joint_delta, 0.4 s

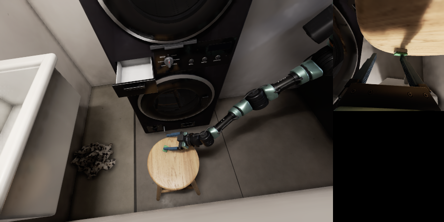R joints -4 56 -55 32 -12 -48 77, 767 107 479, 80 -25 -55, 31 95 2, 70. Torso joints 236. Camera 738 425 1338, 1 -52 -85, -99 11 -8

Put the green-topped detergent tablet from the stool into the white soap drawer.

R526490505567518449453499
